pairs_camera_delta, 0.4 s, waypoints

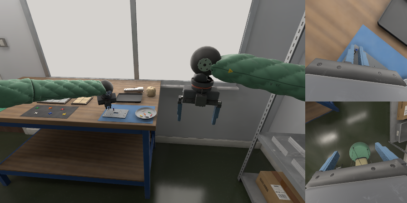R 159 63 561, 0 88 47, 98 9 -17, 110. L -299 36 1038, -16 54 83, 95 -15 28, 13. Camera 552, 0 -88 -47

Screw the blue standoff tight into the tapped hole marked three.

R: position x=+0 y=+1 z=+0 rotation rx=+0.1 ry=+0.0 rz=+0.1 | L: position x=+2 y=-2 z=+2 rotation rx=-0.4 ry=-45.1 rz=-23.8
